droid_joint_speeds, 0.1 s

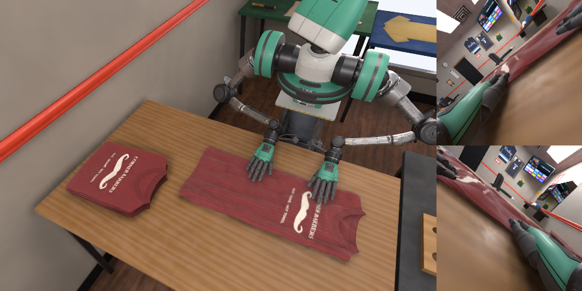R joints 19 42 -65 129 -34 -75 78, 400 -73 751, 41 0 -91, 91 0 41, 30, tips 55 104 74, 27 144 97, 4 154 102, -18 145 97, -40 124 84. L joints 25 65 -72 135 -32 -69 95, 390 168 749, 42 1 -91, -91 -1 -42, 31, tips 56 -104 74, 27 -145 95, 4 -155 100, -18 -146 96, -40 -123 85. Torso joints 211. Base. Camera 1127 102 1746, -59 -32 -74, -45 89 -3

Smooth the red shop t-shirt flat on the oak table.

[-0.01, -0.01, -0.01, -0.06, -0.03, 0.04, 0.04, 0.69, 0.000, 0.000, 0.000, 0.000, 0.000, 0.000, 0.000, 0.000, 0.000, 0.000, 0.000, 0.000, 0.000, 0.000, 0.000, -0.01, -0.02, -0.01, -0.03, -0.02, 0.01, 0.01, 0.69, 0.000, 0.000, 0.000, 0.000, 0.000, 0.000, 0.000, 0.000, 0.000, 0.000, 0.000, 0.000, 0.000, 0.000, 0.000, -0.001, 0.000, 0.000, 0.00]
